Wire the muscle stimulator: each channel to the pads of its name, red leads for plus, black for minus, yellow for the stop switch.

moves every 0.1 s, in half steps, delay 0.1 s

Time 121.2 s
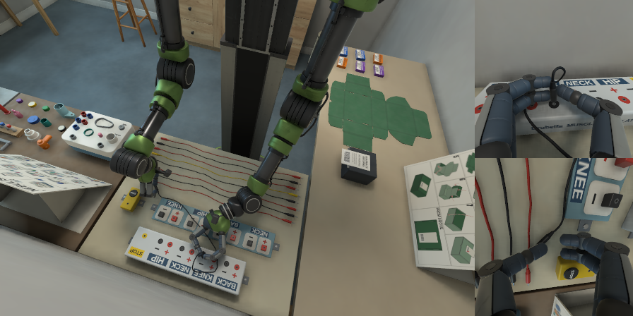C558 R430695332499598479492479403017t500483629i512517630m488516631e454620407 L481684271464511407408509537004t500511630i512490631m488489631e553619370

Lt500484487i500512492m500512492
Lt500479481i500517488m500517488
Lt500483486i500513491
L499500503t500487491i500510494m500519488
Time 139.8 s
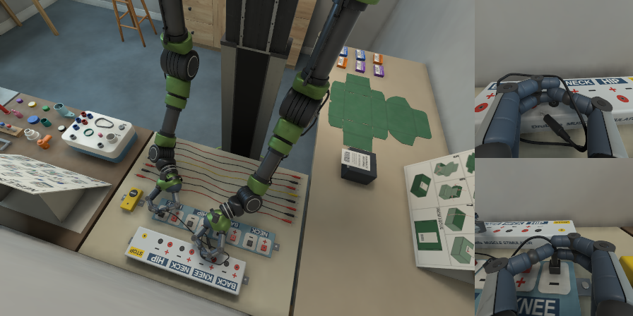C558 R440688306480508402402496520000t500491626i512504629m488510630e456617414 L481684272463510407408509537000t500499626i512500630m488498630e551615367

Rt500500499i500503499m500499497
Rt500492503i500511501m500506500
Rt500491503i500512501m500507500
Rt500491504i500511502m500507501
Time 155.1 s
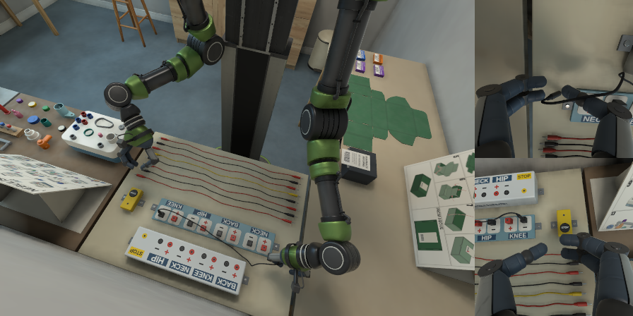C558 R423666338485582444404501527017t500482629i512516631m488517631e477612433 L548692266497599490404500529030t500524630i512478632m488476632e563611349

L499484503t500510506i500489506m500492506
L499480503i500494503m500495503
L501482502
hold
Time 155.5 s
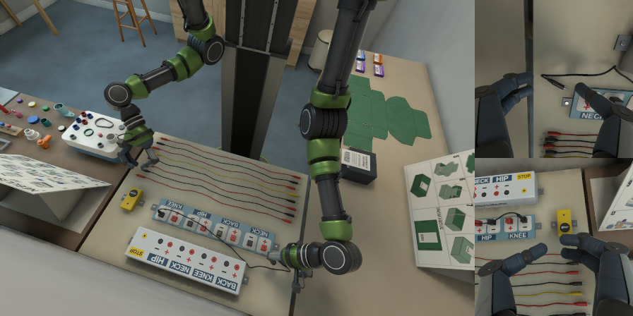C558 R424666338485582444404501527017t500482629i512516631m488517631e477612433 L548690266497599490404500529064t500541640i512461641m488461642e563611350

hold
hold
L499498503501494502500t500495494i500504494m500504494
L499496503501486502500t500488489i500512489m500512489
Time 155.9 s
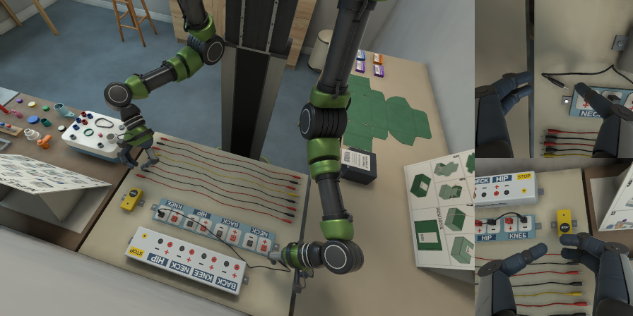C558 R424666338485582444404501527017t500482629i512516631m488517631e477612433 L548689266497599490404500529065t500542641i512460642m488460642e563611350

L500496504503474501500t500488490
L500494504504466500500t500489494i500510494m500510494
L500494504504458500500t500491498i500508498m500508498
L499492506504456500500t500488499i500512499m500512499
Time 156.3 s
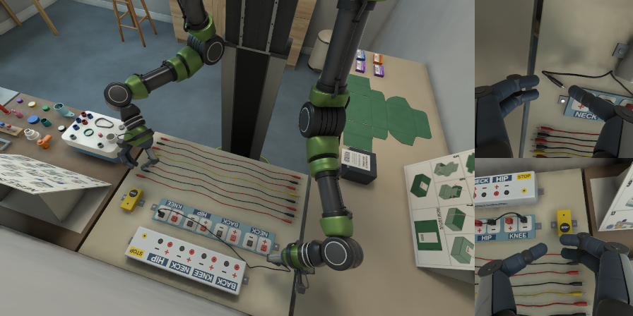C558 R424666338485582444404501527017t500482629i512516631m488517631e477612433 L548688266498600492401499514038t500528630i512473631m488472631e563612352

L500492507504454500500t500497499i500502499m500503499
L499492506504454500500t500497500i500503500m500503500
L500494507506452501500t500499500i500501500m500501500
L500494507506452501500t500496498i500504499m500503499
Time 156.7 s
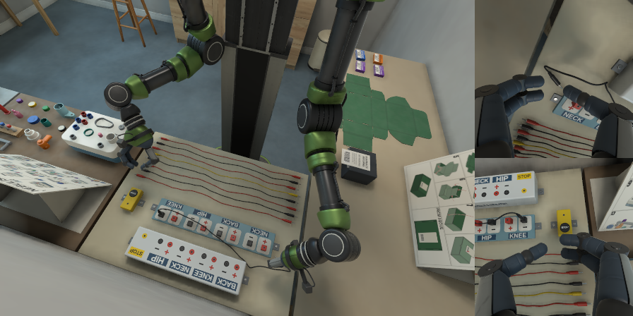C558 R424666338485582444404501527017t500482629i512516631m488517631e477612433 L548687267500600495401500487026t500521630i512479631m488479631e563613357

L501498506504452502500t500499500i500501500m500501500
L500500507503454501500t500497499i500502499m500502499
L500504507501454502500t500499501i500502500m500503500
L500504507501454502500t500499500i500501500m500501500
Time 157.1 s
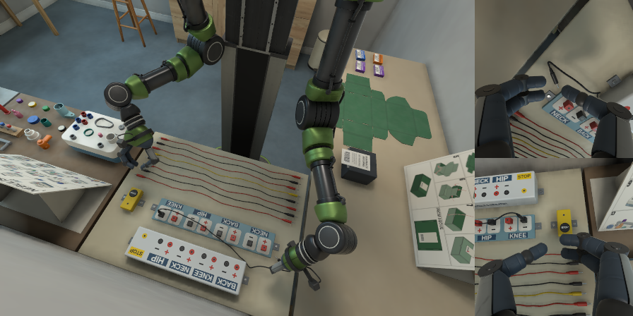C558 R424666338485582444404501527017t500482629i512516631m488517631e477612433 L548687268501600498409500459020t500519629i512481630m488481630e562614361

L501506506501454502500i500502501m500502501
L500506504503454501500t500498500i500501500m500501500
L499514506503460501500t500500501i500499500m500500501
L499520506501468502500i500501500m500501500
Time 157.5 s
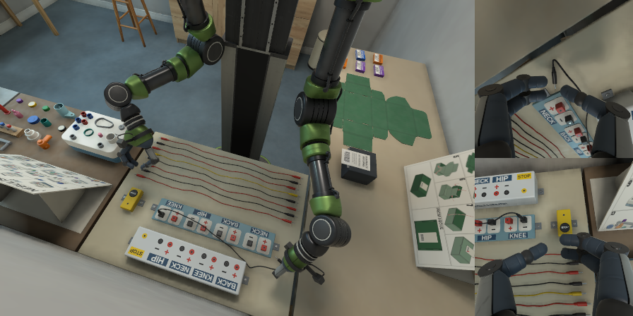C558 R423666338485582444404501527017t500482629i512516631m488517631e477612433 L548688269500600499423500436017t500517629i512483631m488483631e562615365

L500524504500480500500
L502522503500490500500i500501500
L501514502
L499508503
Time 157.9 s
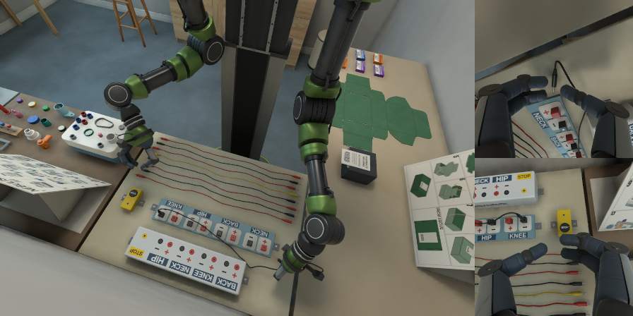C558 R423666338485582444404501527017t500482629i512516631m488517631e477612433 L548692269500600500431500427017t500518630i512484631m488483631e561616366

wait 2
L501498502
L501500502
L501508502
L500518500500498500500
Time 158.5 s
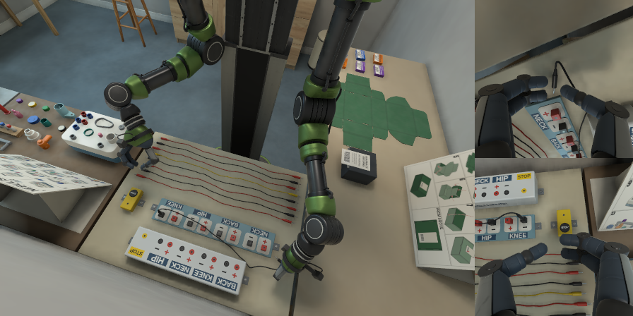C558 R423666338485582444404501527017t500482629i512516631m488517631e477612433 L548693270500600500431500427017t500518630i512484631m488484631e561616366

L500524500
L500528500
L500528500500498500500
L500526500
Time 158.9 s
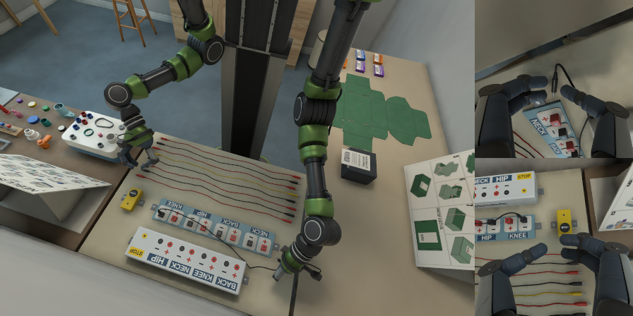C558 R423666338485582444404501527017t500482629i512516631m488517631e477612433 L548696269500600500432500427017t500518630i512484631m488484631e561615365

L501518502
hold
hold
hold
